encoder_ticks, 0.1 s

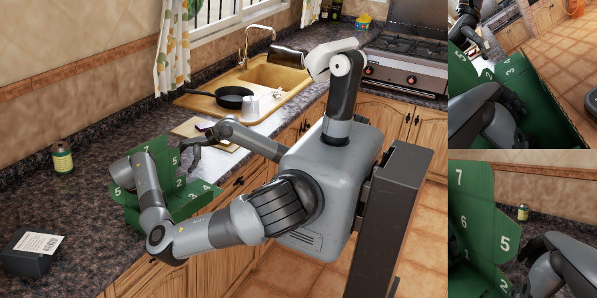R joints 13 30 -8 104 50 -60 19, 617 -202 986, 6 51 -86, 98 11 14, 42, tips 17 18 124, 26 76 125, 6 77 125, -15 77 121. L joints 48 21 -41 73 74 -82 -47, 574 16 921, -12 12 -99, 4 99 12, 31, tips 17 -23 124, 26 -70 125, 6 -70 124, -15 -71 121. Torso joints 747. Base. Camera -200 928 1866, 43 -75 -50, -85 -52 4
2196,2393,1958,3229,2620,1369,2261,42,17,18,124,26,76,125,6,77,125,-15,77,121,2597,2285,1581,2876,2885,1119,1508,31,17,-23,124,26,-70,125,6,-70,124,-15,-71,121,747,0,0,2048

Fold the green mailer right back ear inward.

2167,2347,1942,3218,2509,1411,2332,33,18,29,122,26,70,124,6,73,124,-14,71,121,2605,2269,1569,2835,2885,1120,1497,44,17,-23,124,26,-70,125,6,-97,128,-15,-71,121,747,0,0,2048
